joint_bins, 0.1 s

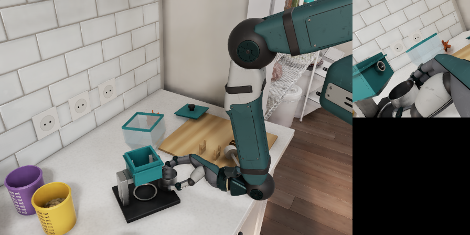R joints -44 105 91 -98 74, 386 364 51, 15 95 -28, 98 -12 14, 47, tips 16 12 124, 21 75 125, 4 72 125. Torso joints 980. Base. Camera -183 580 613, 79 -33 -52, -38 -92 0

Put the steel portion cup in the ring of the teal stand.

125 127 124 134 127 85 128 128 128 128 128 128 128 128 128 128 128 128 128
